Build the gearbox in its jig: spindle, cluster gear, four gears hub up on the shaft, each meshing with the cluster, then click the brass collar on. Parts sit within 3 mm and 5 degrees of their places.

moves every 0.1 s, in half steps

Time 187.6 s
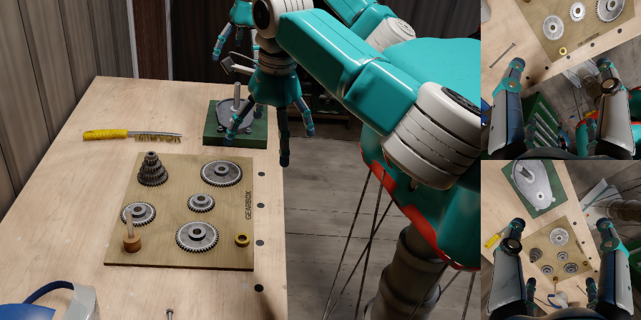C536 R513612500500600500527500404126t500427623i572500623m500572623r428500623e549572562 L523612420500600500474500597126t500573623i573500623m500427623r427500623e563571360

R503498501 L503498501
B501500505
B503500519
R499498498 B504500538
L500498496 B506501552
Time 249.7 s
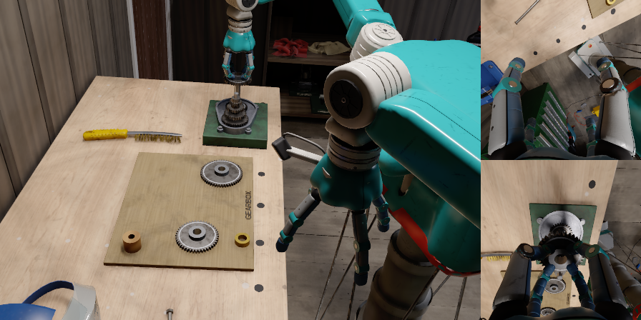C536 R509648548500600500570500429029t500479622i521500622m500521622r479500622e574586581 L541612362500600500472500596126t500573623i573500623m500427623r427500623e591577312

hold
hold
hold
R502500499
R503506501500502500500
R503508501
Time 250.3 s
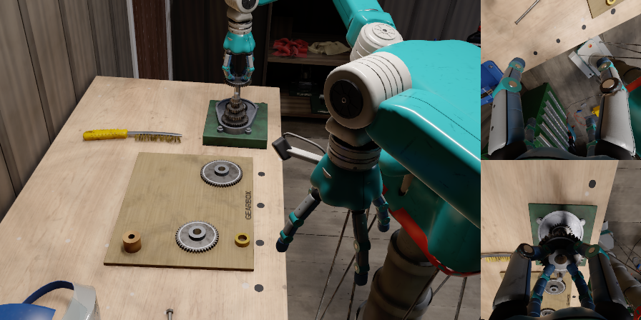C536 R509649548500600500570500428029t500479622i521500622m500521622r479500622e574586581 L541612362500600500472500596126t500573623i573500623m500427623r427500623e591577312

R502506499
R502506499
R503506501
R501502502
hold
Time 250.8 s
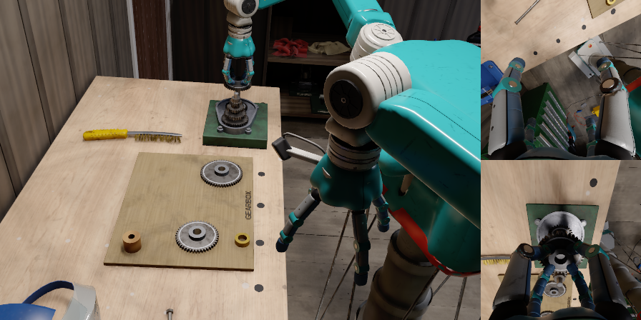C536 R509651548500600500569500428029t500479622i521500622m500521622r479500622e573586581 L541612362500600500472500596126t500573623i573500623m500427623r427500623e591577312

R502496499
hold
R502498499
R502514499
R502534499
R500546500
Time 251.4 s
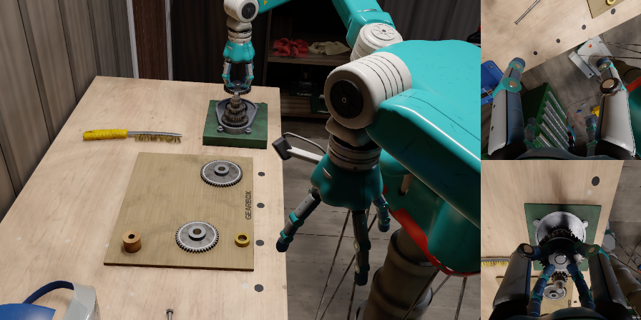C536 R509656548500600500569500428029t500479622i521500622m500521622r479500622e572586580 L541612362500600500472500596126t500573623i573500623m500427623r427500623e591577312

R503548501
R503540501
R502526499
R502510499
R502500499
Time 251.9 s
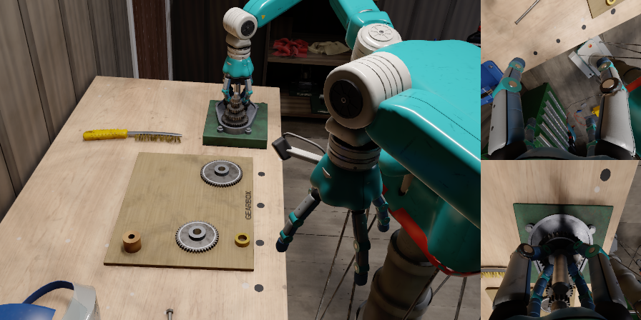C536 R509666548500600500569500428029t500479622i521500622m500521622r479500622e570587580 L541612362500600500472500596126t500573623i573500623m500427623r427500623e591577312

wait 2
Rt500512495i483500492m500482492r517500492
Rt500501500i499500500m500499500r501500500
R502496499t500498500i501500500m500501500r499500500
R500492500t500497500i502500500m500503500r498500500
R501470502t500497499i503500499m500503499r497500499
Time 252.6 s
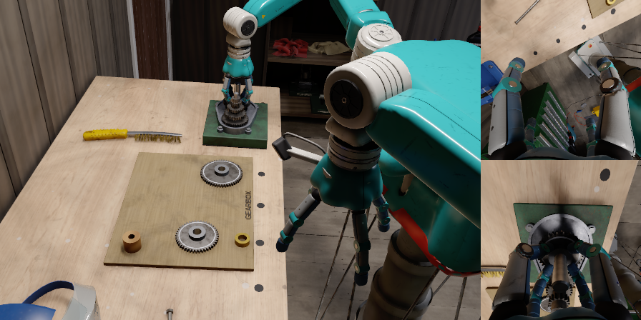C536 R509665548500600500569500428034t500476623i523500623m500523623r476500623e570587580 L541612362500600500472500596126t500573623i573500623m500427623r427500623e591577312

R501442502
R502416499i503500500m500503500r497500500
R499404494t500498501i503500501e513504505
R498412477m500502501r498500501
R493432452
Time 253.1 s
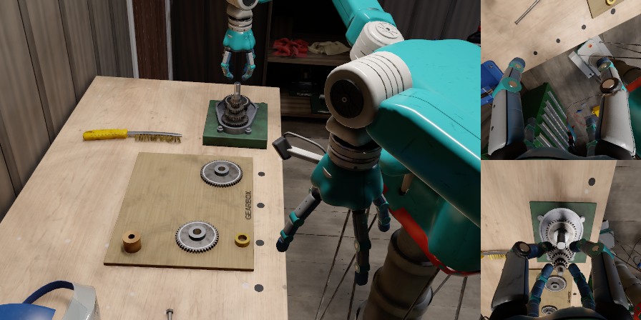C536 R509644546499600499569500428040t500473623i526500623m500526623r474500622e573587581 L541612362500600500472500596126t500573623i573500623m500427623r427500623e591577312

R489462425i501500500
R484484406500502500500m500501500
R483496398
R485502397
R485508397500500500500
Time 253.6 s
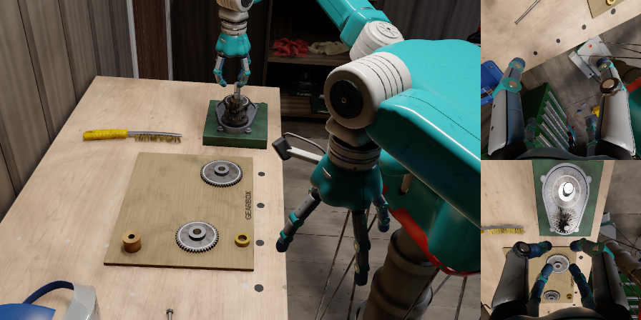C536 R505640521500600500569500427042t500473623i527500623m500528623r473500623e555583573 L541612362500600500472500596126t500573623i573500623m500427623r427500623e591577312

R484514399
R483518398
R485520397e422492433
R485522399
R484520399
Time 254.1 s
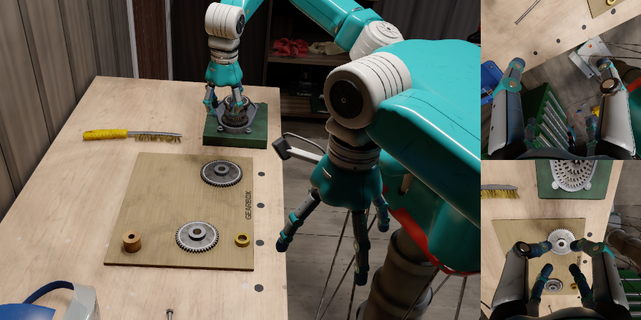C536 R500645492500600500569500427042t500473623i527500623m500528623r473500623e533581556 L541612362500600500472500596126t500573623i573500623m500427623r427500623e591577312

R485520399
R485520399498502501500
R486522400
R484522401e456510406
R484524401501500502500
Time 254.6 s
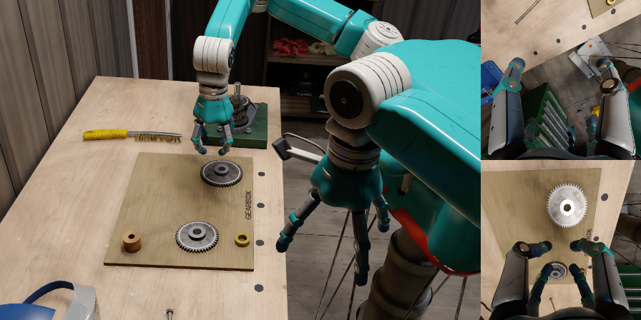C536 R496652464500600500568500427042t500473623i527500623m500528623r473500623e517584532 L541612362500600500472500596126t500573623i573500623m500427623r427500623e591577312

R485528403
R485534403
R486538405
R488542408
R488544417498502501500
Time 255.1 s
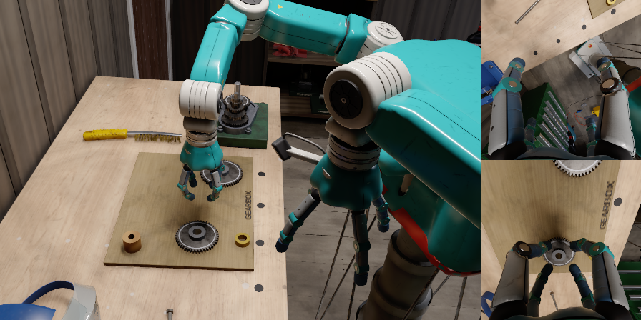C536 R492662437500600501568500427042t500473623i527500623m500528623r473500623e511592505 L541612362500600500472500596126t500573623i573500623m500427623r427500623e591577312

R492542442
R497538470
R499526489
R501514497
R503506501
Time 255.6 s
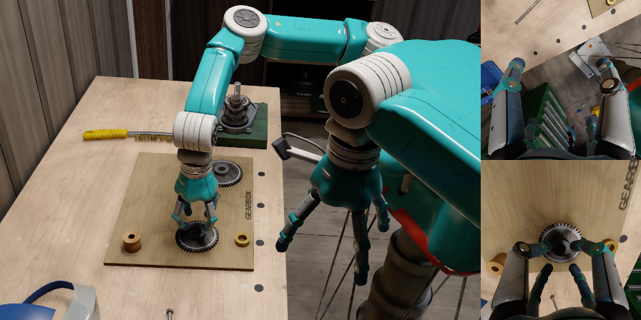C536 R490672428500600500567500426042t500473623i527500623m500528623r473500623e510599495 L541612362500600500472500596126t500573623i573500623m500427623r427500623e591577312

R503502501
hold
hold
hold
R502512499
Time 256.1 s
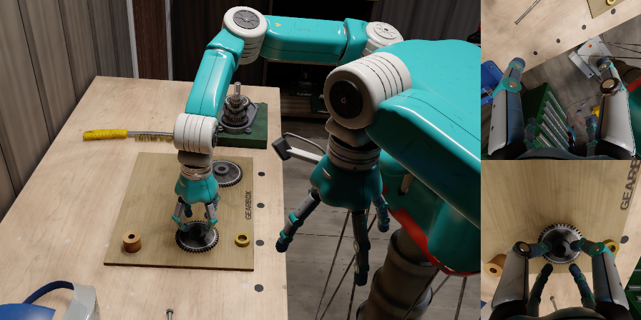C536 R490672428500600500567500426042t500473623i527500623m500528623r473500623e510599495 L541612362500600500472500596126t500573623i573500623m500427623r427500623e591577312

R501526497
R502530499
R500522500
R503514501
R503506501
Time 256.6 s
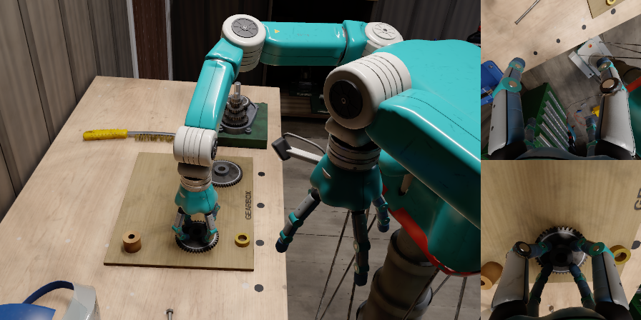C536 R490679428500600500567500426042t500473623i527500623m500528623r473500623e510603494 L541612362500600500472500596126t500573623i573500623m500427623r427500623e591577312

hold
R502498499
hold
hold
R500498500t500504500i496500500m500496500r504500500
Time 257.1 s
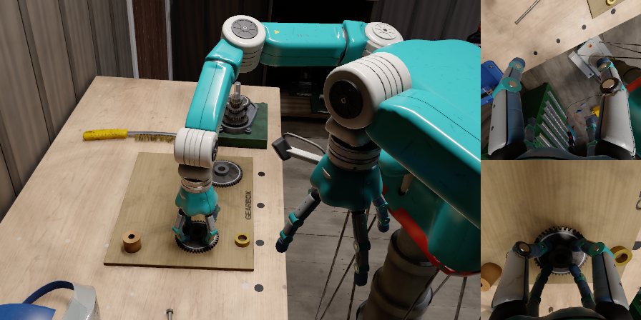C536 R490680428500600500567500426042t500473623i527500623m500528623r473500623e510603494 L541612362500600500472500596126t500573623i573500623m500427623r427500623e591577312

R500500500t500505500
Rt500505500i496500500m500495500r505500500
Rt500505500i495500500m500495500r505500500
Rt500501500i495500500
R503500501t500501500i499500500m500499500r501500500
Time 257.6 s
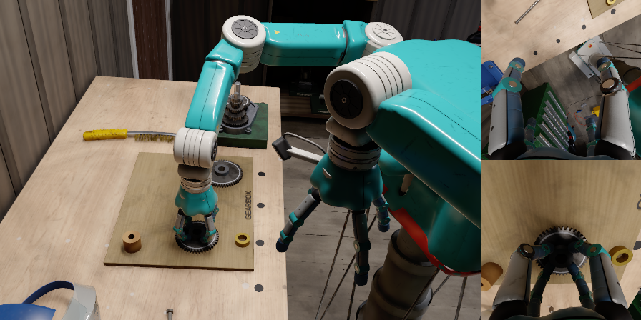C536 R490680428500600500567500426033t500478624i524500623m500523623r478500623e510603494 L541612362500600500472500596126t500573623i573500623m500427623r427500623e591577312

Rt500512495i484500493m500484493r515500493
Rt500521489i472500484m500472484r528500484
R503496501t500523486i468500480m500469480r531500480
R504488503t500521488i471500482m500471482r528500482
R504468514t500520489i472500484m500472484r527500484
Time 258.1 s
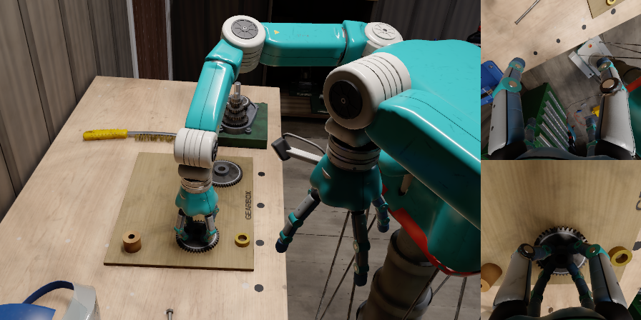C536 R490680428500600500567500426029t500480622i522500622m500522622r480500622e510603494 L541612362500600500472500596126t500573623i573500623m500427623r427500623e591577312

R506448531
R509438557i472500483m500472483r527500484
R515436579
R516436590
R517442592e518452591
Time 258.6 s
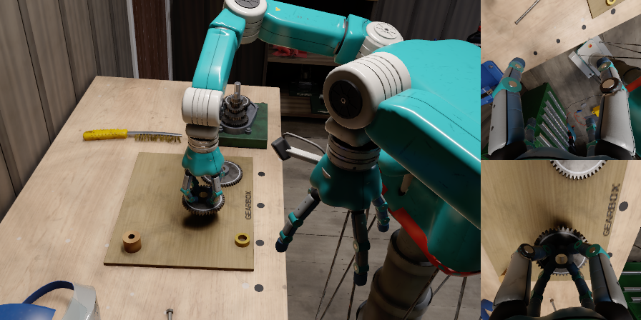C536 R493665445500600500567500426029t500480622i522500622m500522622r480500622e511592513 L541612362500600500472500596126t500573623i573500623m500427623r427500623e591577312

R516450596
R518458600
R519466602
R520470603
R519472602
